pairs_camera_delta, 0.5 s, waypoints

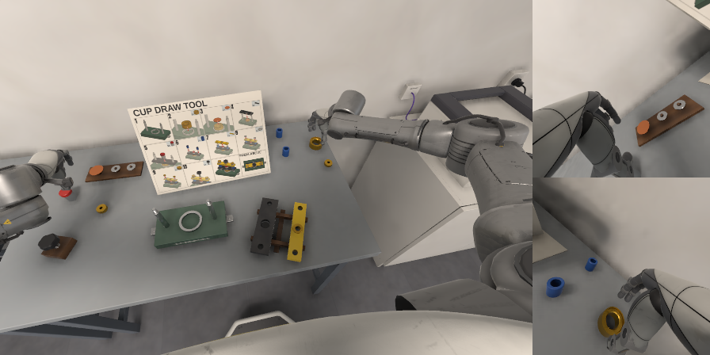R 203 -170 920, 0 61 80, -31 -76 58, 69, tips 12 9 134, 26 93 135, 6 96 135, -11 43 71. L -622 -12 731, -21 36 91, 27 91 -30, 36, tips 13 -15 127, 17 -87 128, 7 -47 80, -11 -43 71. Base. Camera 1554, 0 -60 -80

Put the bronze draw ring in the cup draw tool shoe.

R: position x=+1 y=+2 z=+3 rotation rx=+0.3 ry=+0.2 rz=-0.1 grip=-2 thumb thumb_x=+0 thumb_y=+0 thumb_z=+0 index index_x=+0 index_y=+0 index_z=+0 middle middle_x=+0 middle_y=-3 middle_z=+0 ring ring_x=+1 ring_y=+0 ring_z=+0 | L: position x=-23 y=-37 z=+82 rotation rx=-12.4 ry=+5.1 rz=-12.5 grip=-8 thumb thumb_x=+1 thumb_y=-7 thumb_z=-2 index index_x=+0 index_y=+8 index_z=-4 middle middle_x=-1 middle_y=+0 middle_z=+0 ring ring_x=+1 ring_y=+0 ring_z=+0 | base forward=+0 left=+0 turn_left=+0.0
